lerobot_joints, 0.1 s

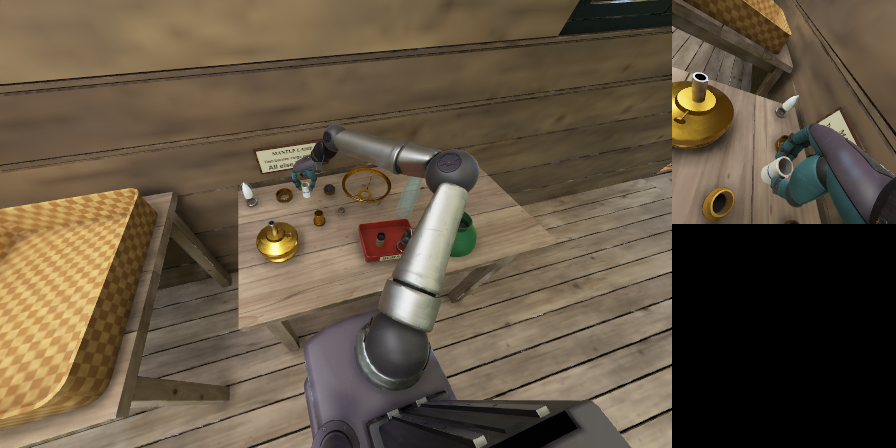R joints 41 63 70 76 -34 49 -43, 649 56 153, 0 0 -100, 52 85 0, 22, tips 15 27 124, 23 64 126, 6 64 125, -10 41 58, -22 41 53. Torso joints 591. Base. Head -17 52. Camera 15 131 730, 59 -18 -79, -29 -96 0
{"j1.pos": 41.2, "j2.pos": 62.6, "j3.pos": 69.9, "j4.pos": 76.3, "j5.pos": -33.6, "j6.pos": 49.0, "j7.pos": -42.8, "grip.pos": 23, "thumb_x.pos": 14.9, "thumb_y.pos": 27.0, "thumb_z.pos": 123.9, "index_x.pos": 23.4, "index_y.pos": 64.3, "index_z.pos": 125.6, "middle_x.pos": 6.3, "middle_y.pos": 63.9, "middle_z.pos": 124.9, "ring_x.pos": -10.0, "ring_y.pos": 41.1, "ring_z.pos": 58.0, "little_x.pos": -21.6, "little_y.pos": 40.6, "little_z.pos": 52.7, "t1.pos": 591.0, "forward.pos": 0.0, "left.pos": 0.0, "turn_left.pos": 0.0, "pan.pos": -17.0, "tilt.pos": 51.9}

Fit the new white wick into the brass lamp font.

{"j1.pos": 41.9, "j2.pos": 56.1, "j3.pos": 74.9, "j4.pos": 82.4, "j5.pos": -30.5, "j6.pos": 51.5, "j7.pos": -41.3, "grip.pos": 8, "thumb_x.pos": 15.8, "thumb_y.pos": 37.7, "thumb_z.pos": 120.9, "index_x.pos": 22.5, "index_y.pos": 58.6, "index_z.pos": 124.2, "middle_x.pos": 6.1, "middle_y.pos": 59.7, "middle_z.pos": 123.2, "ring_x.pos": -10.0, "ring_y.pos": 42.0, "ring_z.pos": 56.2, "little_x.pos": -21.4, "little_y.pos": 41.1, "little_z.pos": 51.7, "t1.pos": 590.9, "forward.pos": 0.0, "left.pos": 0.0, "turn_left.pos": 0.0, "pan.pos": -16.9, "tilt.pos": 51.8}
